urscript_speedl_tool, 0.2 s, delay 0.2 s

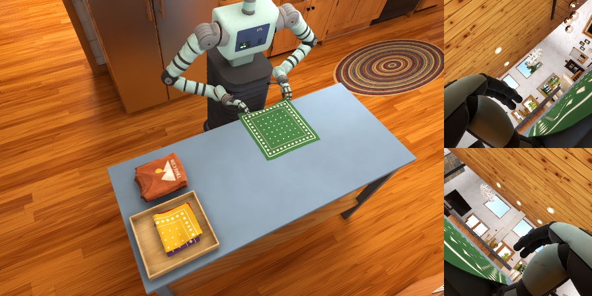R 160 1229 1071, 56 55 -62, 37 -83 -41, 55, tips 13 5 104, 18 73 105, 3 73 105. L 406 1229 1191, 15 56 -82, -9 83 55, 56, tips 13 -5 105, 18 -73 105, 3 -73 106. Base. Camera 2098, 2 82 57, 100 -3 0

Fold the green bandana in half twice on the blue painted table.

speedl(in_tool([-0.003, -0.014, 0.000, 0.05, -0.03, 0.03]), a=5) # right
rq_move(125) # right
set_thumb([0.000, 0.025, 0.000]) # right
set_index([0.000, -0.019, 0.000]) # right
set_middle([0.000, -0.021, 0.000]) # right
speedl(in_tool([-0.004, 0.009, -0.002, -0.04, -0.01, 0.01]), a=5) # left
rq_move(114) # left
set_thumb([0.000, 0.003, 0.000]) # left
set_index([0.000, 0.006, 0.000]) # left
set_middle([0.000, 0.017, 0.004]) # left
set_base([0.000, 0.000, 0.00])
